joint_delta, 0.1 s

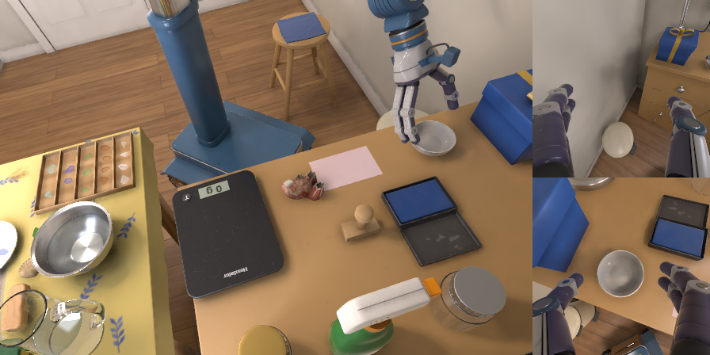R joints 118 -9 77 122 16 -5, 741 -215 68, 53 -23 -82, -40 -92 0, 106, tips 0 -62 145, 12 61 147, -12 61 147. L joints 144 18 124 -21 36 73, 630 231 188, 82 -20 -53, -31 -94 -11, 126, tips 0 75 145, 12 -74 147, -12 -74 147. Torso joints 770. Camera 731 -732 556, -35 44 -82, 87 49 -11

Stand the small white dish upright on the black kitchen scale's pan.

R463505466472505519490t500508501i500495501m500495501 L500499501500501501500
